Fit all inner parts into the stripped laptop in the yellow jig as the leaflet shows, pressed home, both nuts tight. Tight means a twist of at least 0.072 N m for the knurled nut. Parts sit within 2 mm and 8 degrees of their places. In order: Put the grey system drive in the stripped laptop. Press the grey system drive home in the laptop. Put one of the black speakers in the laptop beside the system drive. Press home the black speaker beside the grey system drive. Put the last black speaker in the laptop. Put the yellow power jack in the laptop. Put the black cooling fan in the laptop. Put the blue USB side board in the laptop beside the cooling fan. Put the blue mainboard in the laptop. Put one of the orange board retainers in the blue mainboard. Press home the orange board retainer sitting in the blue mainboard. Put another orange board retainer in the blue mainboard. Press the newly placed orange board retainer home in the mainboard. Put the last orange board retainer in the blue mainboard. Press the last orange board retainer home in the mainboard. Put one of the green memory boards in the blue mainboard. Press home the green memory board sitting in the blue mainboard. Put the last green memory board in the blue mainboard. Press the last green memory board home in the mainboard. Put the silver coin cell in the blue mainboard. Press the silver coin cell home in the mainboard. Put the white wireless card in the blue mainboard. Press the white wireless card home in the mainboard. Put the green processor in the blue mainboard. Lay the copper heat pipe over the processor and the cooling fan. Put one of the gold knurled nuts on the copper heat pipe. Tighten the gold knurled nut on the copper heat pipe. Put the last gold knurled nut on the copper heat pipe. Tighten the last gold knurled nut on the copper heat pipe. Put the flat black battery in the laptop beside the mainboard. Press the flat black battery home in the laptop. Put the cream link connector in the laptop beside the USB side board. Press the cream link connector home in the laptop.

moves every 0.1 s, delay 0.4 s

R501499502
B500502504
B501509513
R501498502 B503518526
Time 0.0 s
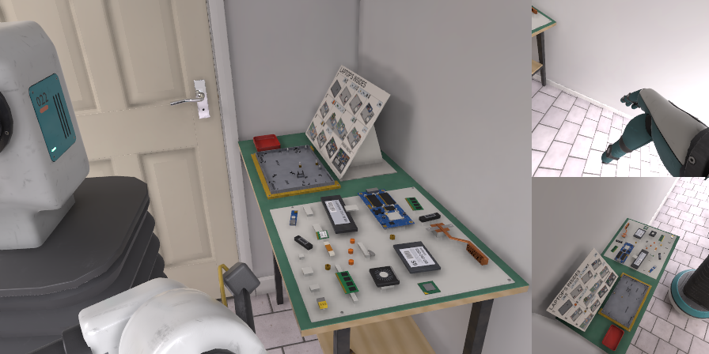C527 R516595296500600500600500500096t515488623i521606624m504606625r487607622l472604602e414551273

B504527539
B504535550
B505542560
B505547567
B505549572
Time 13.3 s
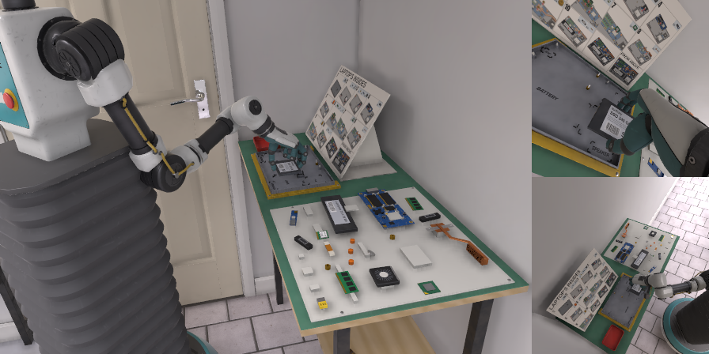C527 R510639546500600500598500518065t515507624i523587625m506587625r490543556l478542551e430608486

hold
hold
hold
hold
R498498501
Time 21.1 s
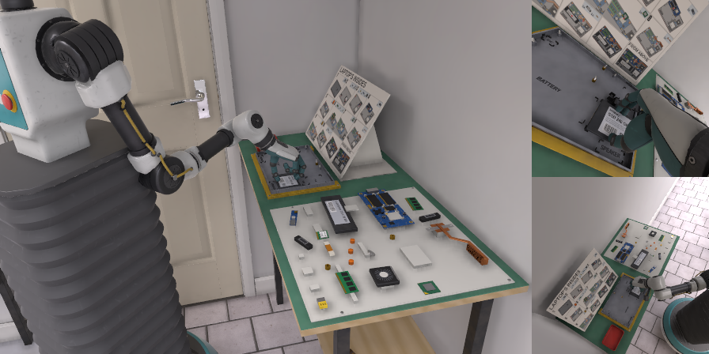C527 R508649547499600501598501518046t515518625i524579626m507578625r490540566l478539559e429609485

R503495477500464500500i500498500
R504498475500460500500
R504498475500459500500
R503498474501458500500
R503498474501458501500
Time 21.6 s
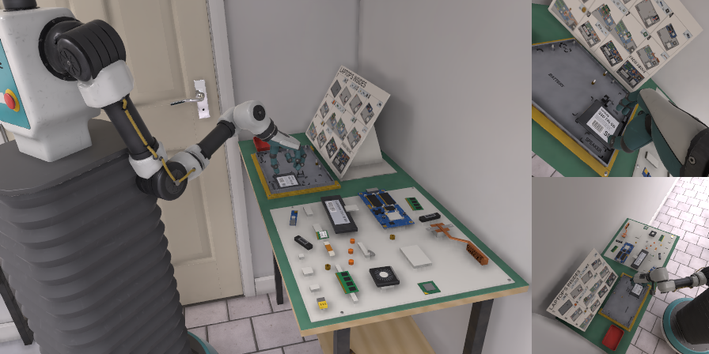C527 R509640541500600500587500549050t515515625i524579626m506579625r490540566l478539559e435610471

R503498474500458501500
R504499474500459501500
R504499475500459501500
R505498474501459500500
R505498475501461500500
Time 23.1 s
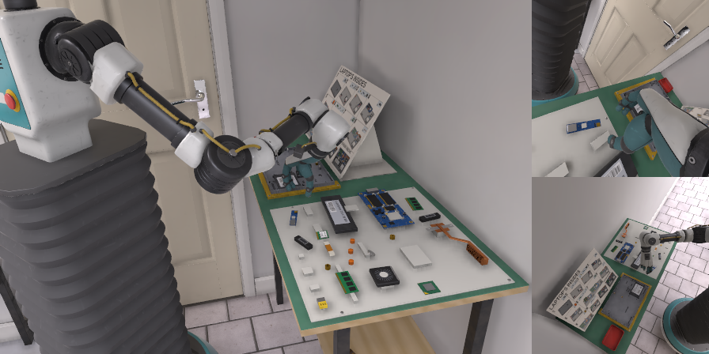C527 R516639508500600500430500571049t515515624i524579626m506579625r490540566l478539559e474586443

Rt500497501i499504501m500496499
Rt500489501i497513501m499483489
Rt500480500i495521500m499470471
Rt500477498i494522497m500470457
Ri494514497m501484464
Rt500491498m501494478
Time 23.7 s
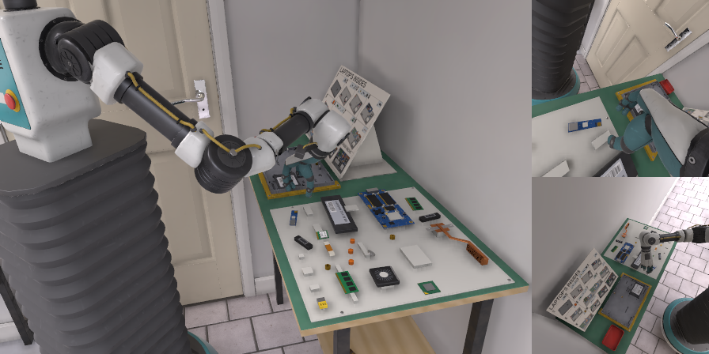C527 R516639508500600500429500571052t515511625i523584627m506573622r490540566l478539559e474586443

hold
Rm500499496
B499500499
B494497491
B486491478
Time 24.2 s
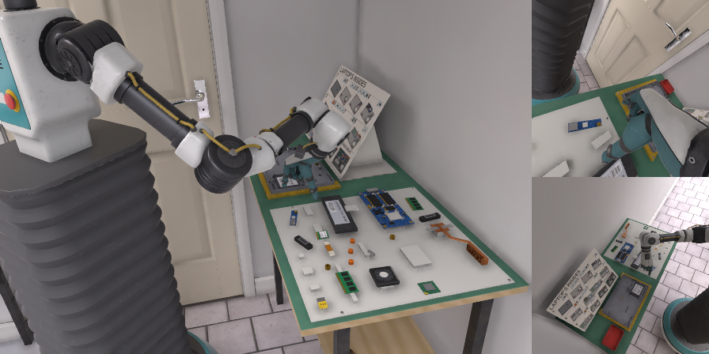C527 R516639508500600501429500571071t515488623i515604624m506543576r490540566l478539559e474586443

R498498497500500500500 B477486464
B471484456
B471484456
B476487464
B485492478
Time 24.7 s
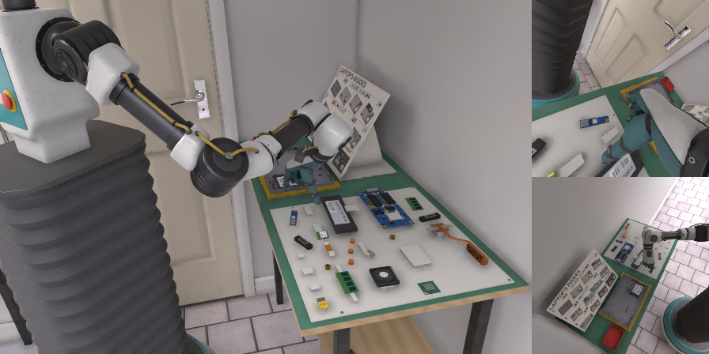C527 R517640494500600500434500575071t515488623i515604624m506543574r490540566l478539559e471585431

hold
hold
hold
hold
hold
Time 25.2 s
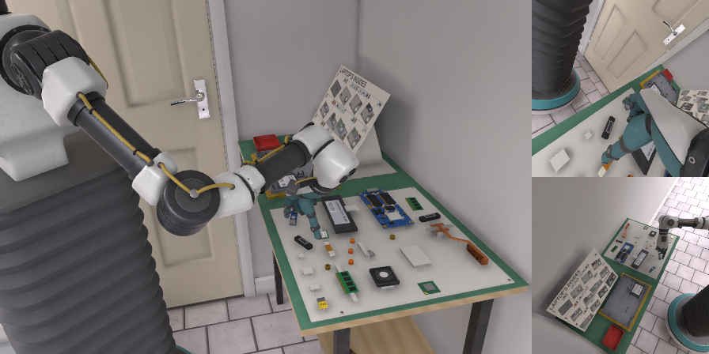C527 R514639465500600501442499582071t515488623i515604624m506543574r490540566l478539559e463586410

hold
hold
R499498502
hold
hold
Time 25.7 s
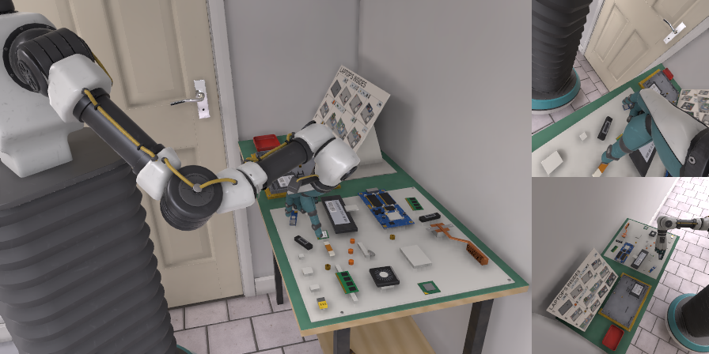C527 R515640466500600500442500582071t515488623i515604624m506543574r490540566l478539559e463586410

hold
hold
hold
R499504501t500511501i500488501
R499511501
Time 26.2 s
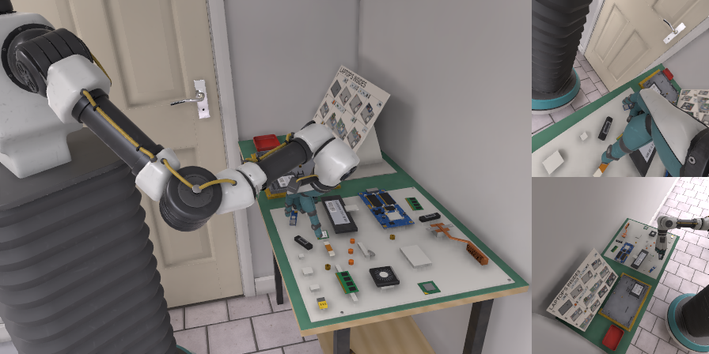C527 R515640467500600500442500582071t515488623i515604624m506543574r490540566l478539559e463586410

R499512501t500514501i500487501
R500510501t500512500i500496500
R499505501t500506500i500495500
Rt500506500i500496500
Ri500496500
Rt500504500
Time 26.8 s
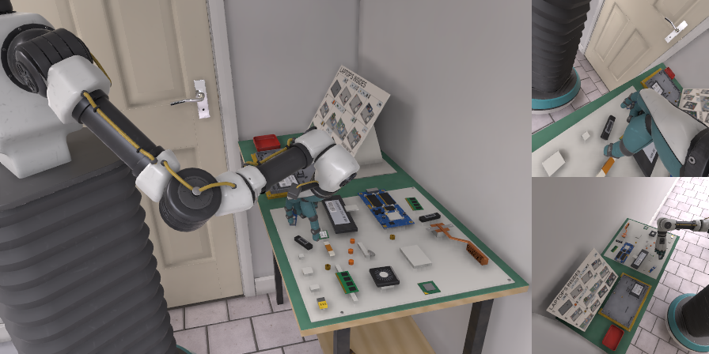C527 R515644467500600500442500581051t515501624i515591626m506543574r490540566l478539559e462588413

Rt500510500i500492500m500500498r500500498l501500498
Rt500503500i500497500m500501500r500500499l501500500
Rt500498500i500501500m500500501r500500501
Rr500500501l500500501
hold
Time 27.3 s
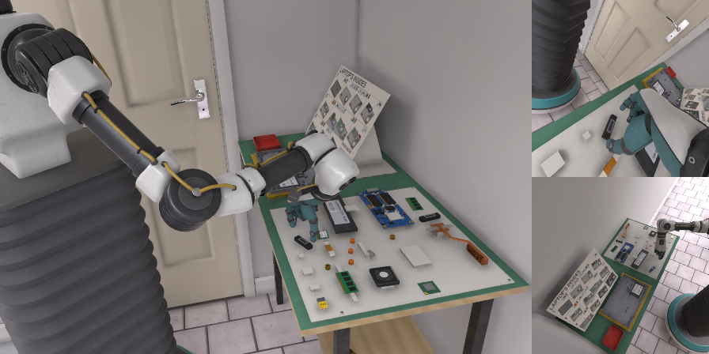C527 R515645467500600500442500582041t515509624i515586626m506543574r490540566l478539559e462588413

hold
R499503500
R499509500
R500512501
R500512501
